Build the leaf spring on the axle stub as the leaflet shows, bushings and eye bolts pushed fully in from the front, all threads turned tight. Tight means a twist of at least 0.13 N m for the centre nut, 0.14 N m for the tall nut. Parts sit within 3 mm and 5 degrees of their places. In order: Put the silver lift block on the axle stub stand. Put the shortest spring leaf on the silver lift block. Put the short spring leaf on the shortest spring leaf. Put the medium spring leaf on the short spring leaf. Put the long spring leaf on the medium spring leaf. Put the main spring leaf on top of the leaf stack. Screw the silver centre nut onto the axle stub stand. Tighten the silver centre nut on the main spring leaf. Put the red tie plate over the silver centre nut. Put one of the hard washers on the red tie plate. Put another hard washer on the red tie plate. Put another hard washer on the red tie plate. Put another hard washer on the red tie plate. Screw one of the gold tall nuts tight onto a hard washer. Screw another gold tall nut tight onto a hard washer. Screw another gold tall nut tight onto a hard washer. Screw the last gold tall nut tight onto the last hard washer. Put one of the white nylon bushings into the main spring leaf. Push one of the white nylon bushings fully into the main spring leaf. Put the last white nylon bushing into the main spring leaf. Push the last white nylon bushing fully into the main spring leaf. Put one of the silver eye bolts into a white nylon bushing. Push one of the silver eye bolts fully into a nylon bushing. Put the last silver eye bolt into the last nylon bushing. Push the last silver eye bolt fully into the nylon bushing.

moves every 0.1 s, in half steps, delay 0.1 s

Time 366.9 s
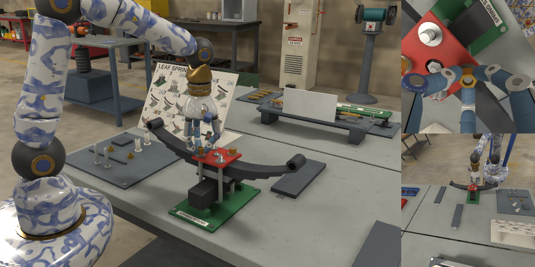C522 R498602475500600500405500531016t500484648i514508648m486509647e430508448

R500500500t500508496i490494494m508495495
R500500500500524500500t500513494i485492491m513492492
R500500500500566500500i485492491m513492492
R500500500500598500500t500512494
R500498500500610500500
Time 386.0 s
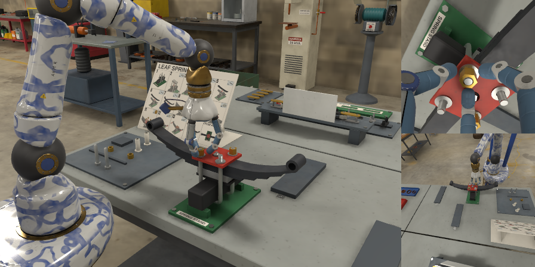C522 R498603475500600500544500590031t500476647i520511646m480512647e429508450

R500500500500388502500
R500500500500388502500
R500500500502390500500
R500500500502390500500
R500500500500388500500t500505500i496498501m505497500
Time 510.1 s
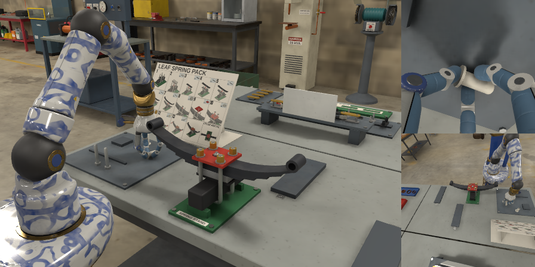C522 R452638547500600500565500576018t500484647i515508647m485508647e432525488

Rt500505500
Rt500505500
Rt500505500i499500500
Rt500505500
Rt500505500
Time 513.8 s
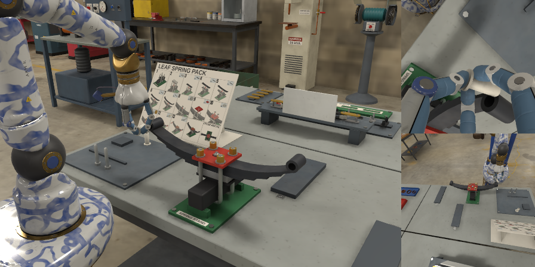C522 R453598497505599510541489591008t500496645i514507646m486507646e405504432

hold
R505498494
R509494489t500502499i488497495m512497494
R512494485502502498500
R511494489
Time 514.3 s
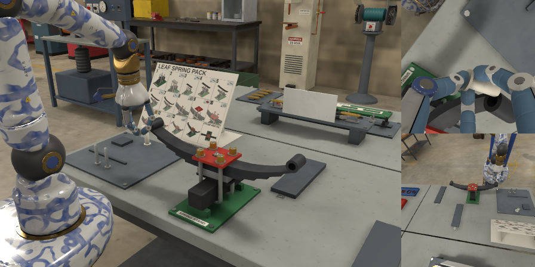C522 R454598496505599510541489591008t500496645i514507646m486508646e405505431

R510496497
R510498505
R507500507
R504500504
R504500502
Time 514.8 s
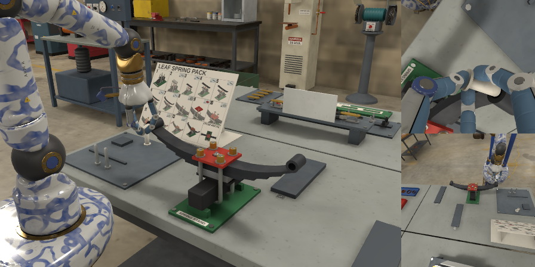C522 R456597495506599511542488590008t500495645i514507646m486508645e405505431

R504500500502502500500
R504500500502504500500
R502500500500508500500
R497498506500516500500
R495498510500522500500
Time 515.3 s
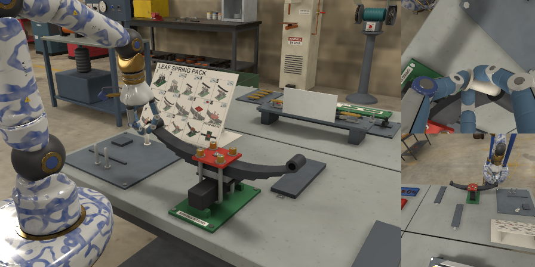C522 R457597496506599511544487589008t500496645i514507646m487508645e406504432

R493500511500526500500
R495500514500526500500
R499500512500518500500
R501500508500510500500
hold
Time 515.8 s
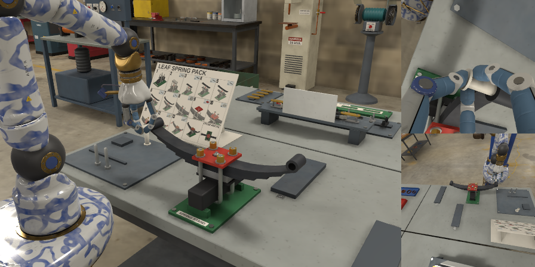C522 R456597498508599510561488578008t500494645i514506646m486507645e406504433

hold
hold
R507500509
R511500513t500502499i491498496m509498496
R511500511t500501500i497500499m503499499
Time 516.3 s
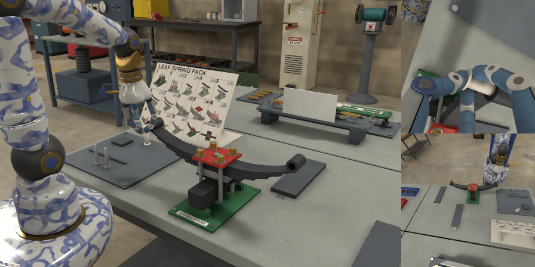C522 R456597499508599509563488577009t500494646i514506646m486506645e406504434

Rt500500499i500501500m500501500
Rt500500499i501502500m499502500
Rt500499499i501502500m498502500
Rt500499500i502502500m498502500
Rt500494500i505504500m495504500
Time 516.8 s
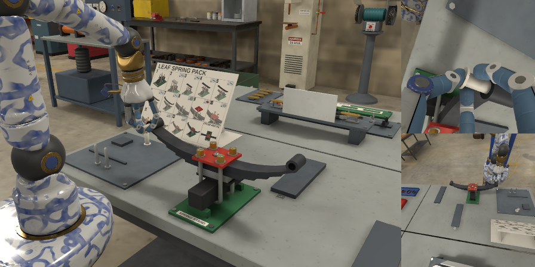C522 R457597500508599510563488577014t500490646i516507646m484507645e407504435

Rt500483500i509507500m490507501
Rt500477499i510508500m489508501
Rt500484500i506505501m493505501
Rt500495500i502502500m498502500
Rt500502501m501500500
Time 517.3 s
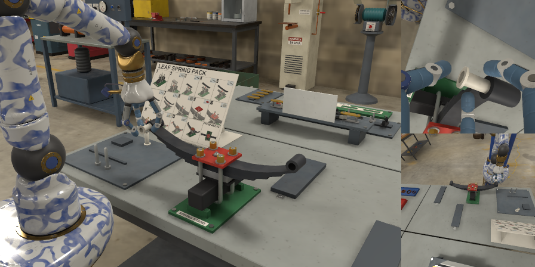C522 R457597500508599510563487577045t500468646i526515647m473515646e407504435

Ri499500500
hold
hold
R500498500
R500496500
R502494502
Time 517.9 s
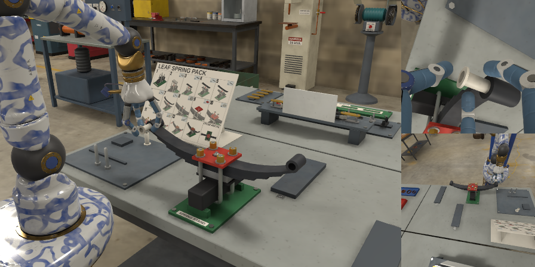C522 R457597500508599510563487577042t500471647i525515647m474515646e407504435

R504494504
R505496507
R507496509
R511498513
R513498515
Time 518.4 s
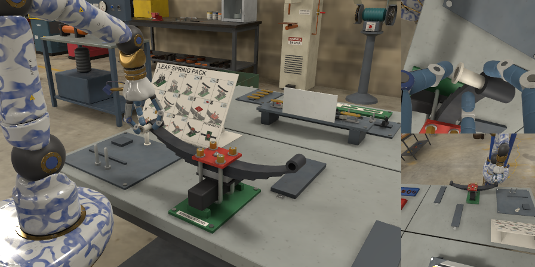C522 R458596502508599510563488577042t500471647i525515647m474515646e408504436

R514500518
R516500520
R516500520
R518500522t500506499
R518500522t500508498
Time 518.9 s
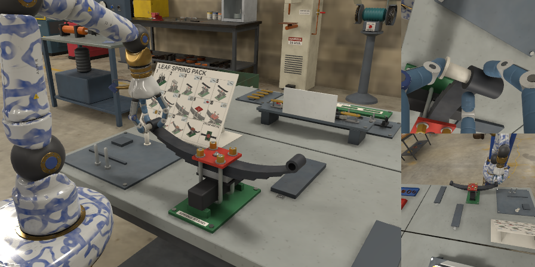C522 R462596506508599509563488577047t500464648i525515647m474515646e412504440

R520500522t500510498
R518502522t500512497
R518502522t500513497
R512502517t500513497
Rt500513497
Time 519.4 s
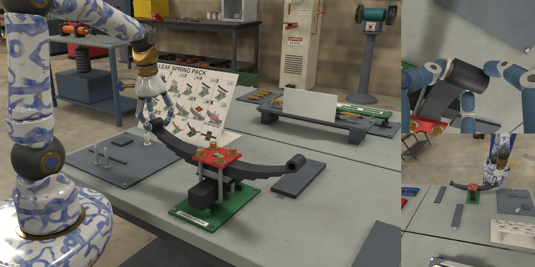C522 R465596510508599509563488577045t500467647i525515647m474515646e415505445

R504500504
Rt500512496
R504500504t500512496
R498500498t500513496
R493498491
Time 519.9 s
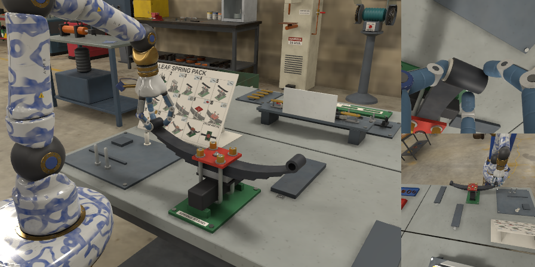C522 R465596510508599509563488577043t500470647i525515647m474515646e416505445

R487498487
R487498485
R491498489t500504498
R496498496t500500499
Rt500497501
